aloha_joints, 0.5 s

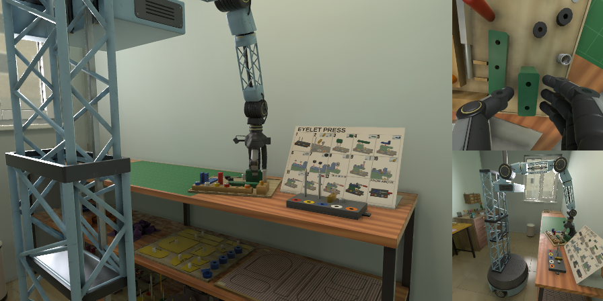R joints -4 79 2 82 -3 17 -20, 754 69 66, 3 1 -100, 89 46 3, 53, tips 0 -39 176, 30 37 178, 0 37 178, -30 37 178. Torso joints 893. Base. Camera -396 -732 332, 76 64 -12, 65 -76 -1
[-0.075, 1.380, 0.029, 1.431, -0.060, 0.301, -0.343, 0.35, 0.000, -0.039, 0.176, 0.030, 0.037, 0.178, 0.000, 0.037, 0.178, -0.030, 0.037, 0.178, 0.893, 0.000, 0.000, 0.000]

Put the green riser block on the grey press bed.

[-0.076, 1.386, 0.028, 1.428, -0.059, 0.296, -0.342, 0.23, 0.000, -0.030, 0.176, 0.030, 0.028, 0.178, 0.000, 0.028, 0.178, -0.030, 0.028, 0.178, 0.893, 0.000, 0.000, 0.000]
